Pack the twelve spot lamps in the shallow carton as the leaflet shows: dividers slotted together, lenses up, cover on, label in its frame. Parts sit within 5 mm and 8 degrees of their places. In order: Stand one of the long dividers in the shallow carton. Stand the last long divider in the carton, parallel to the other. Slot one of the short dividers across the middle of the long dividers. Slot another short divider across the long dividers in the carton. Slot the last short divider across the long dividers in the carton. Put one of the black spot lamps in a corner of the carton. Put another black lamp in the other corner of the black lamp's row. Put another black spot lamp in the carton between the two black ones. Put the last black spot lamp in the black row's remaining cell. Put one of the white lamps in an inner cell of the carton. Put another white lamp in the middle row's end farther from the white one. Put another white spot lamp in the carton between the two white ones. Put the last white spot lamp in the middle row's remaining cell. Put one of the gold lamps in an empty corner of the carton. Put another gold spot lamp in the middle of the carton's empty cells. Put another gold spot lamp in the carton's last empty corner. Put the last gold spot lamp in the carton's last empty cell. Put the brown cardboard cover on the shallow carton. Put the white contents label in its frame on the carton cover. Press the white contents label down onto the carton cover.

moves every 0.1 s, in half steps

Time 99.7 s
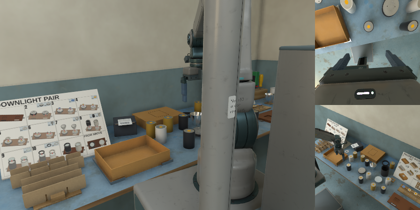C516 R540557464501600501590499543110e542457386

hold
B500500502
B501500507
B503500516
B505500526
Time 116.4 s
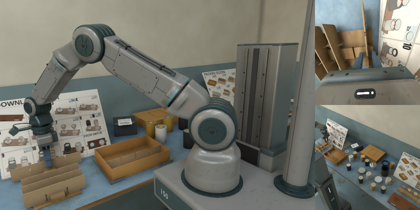C516 R393609437500600500445500584026e458500405

hold
hold
hold
R500494500
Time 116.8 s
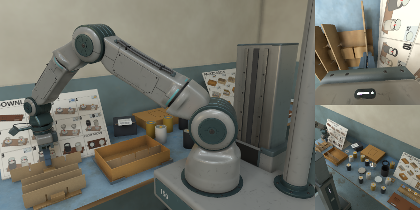C516 R393609437500600500445500584002e458500405

R500468500
R502438499
R514412504500502500500
R531408511
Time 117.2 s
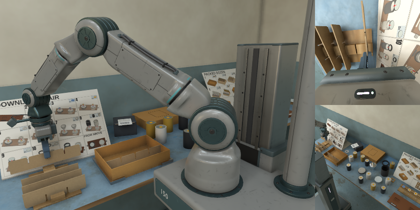C516 R394599437500600500445500584002e461495404

R562428522499506498500
R590456530499508498500e556440496
R606476535499510498500
R609482536500510500500
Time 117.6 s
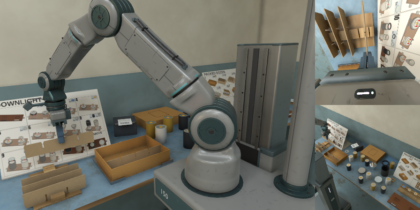C516 R409588442500600500450500586002e473482403

R609486536500510500500
R609484536500508500500
R609484536499508498500
R609484536499510498500
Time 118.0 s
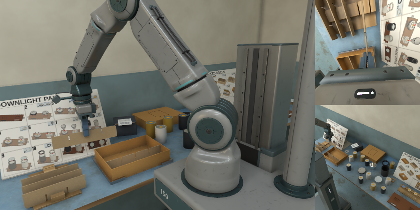C516 R431585449500600500455500589002e485473405

R609486536499510498500
R607484537500510500500
R607484537500508500500
R604484533500508500500
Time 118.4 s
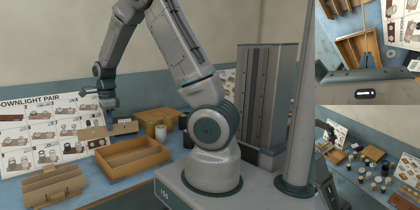C516 R453582456500600500461500592002e497467405

R587488528501508497500
R564492521501506497500
R533496512
hold
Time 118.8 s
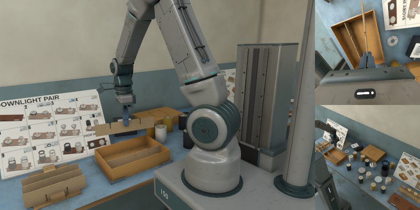C516 R466580461500600500465500594002e504464405

R502500499500500500500
hold
hold
R500532500
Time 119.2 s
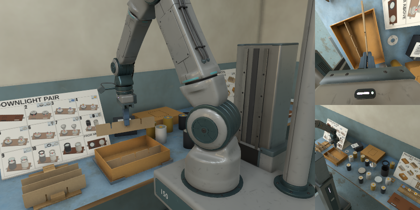C516 R467580461500600500465500594002e504464405

R501564502
R503588501
R503586501
R504580499501500502500
